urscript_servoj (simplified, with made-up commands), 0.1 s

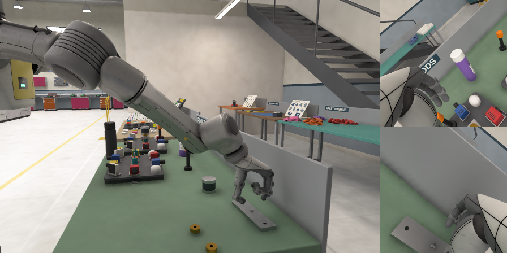R joints 62 57 -95 65 63 -21 49, 779 -462 45, 0 0 -100, 100 -1 0, 32, tips 14 17 124, 16 84 125, 6 47 80, -11 44 72. L joints 50 93 -62 124 66 -42 36, 586 391 259, 0 0 -100, -94 35 1, 45, tips 14 -20 134, 26 -81 136, 7 -82 136, -11 -43 71. Torso joints 764. Base. Camera 422 -1015 349, 30 94 -15, 95 -30 -1
right: servoj([1.0831, 0.9953, -1.6587, 1.1413, 1.0975, -0.3747, 0.8486])
right: rq_move(175)
right: set_thumb([0.014, 0.017, 0.124])
right: set_index([0.016, 0.084, 0.125])
right: set_middle([0.006, 0.047, 0.080])
right: set_ring([-0.011, 0.044, 0.072])
left: servoj([0.8711, 1.6153, -1.0741, 2.1652, 1.1600, -0.7326, 0.6360])
left: rq_move(145)
left: set_thumb([0.014, -0.020, 0.134])
left: set_index([0.026, -0.081, 0.136])
left: set_middle([0.007, -0.082, 0.136])
left: set_ring([-0.011, -0.043, 0.071])
set_torso([0.764])
set_base([0.000, 0.000, 0.0000])

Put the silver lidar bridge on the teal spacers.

right: servoj([1.0748, 0.9879, -1.6567, 1.1307, 1.0930, -0.3692, 0.8494])
right: set_middle([0.007, 0.047, 0.080])
left: set_thumb([0.013, -0.020, 0.135])
left: set_index([0.026, -0.082, 0.136])
left: set_middle([0.008, -0.082, 0.135])
left: set_ring([-0.011, -0.044, 0.070])
set_base([0.000, 0.000, 0.0004])
